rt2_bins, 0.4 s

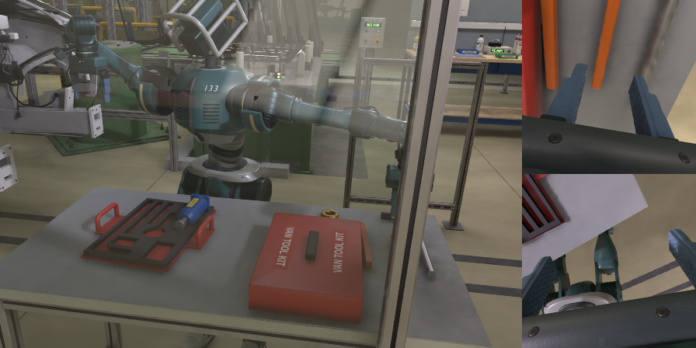R 350 -227 342, 0 0 -100, 0 -100 0, 110. L 236 717 125, 0 -1 -100, -26 96 -1, 43. Base. Camera 1365 864 641, -83 -42 -36, -45 89 2

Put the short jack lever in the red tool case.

0 128 128 128 128 128 128 0 128 128 128 128 128 128 156 131 122 129
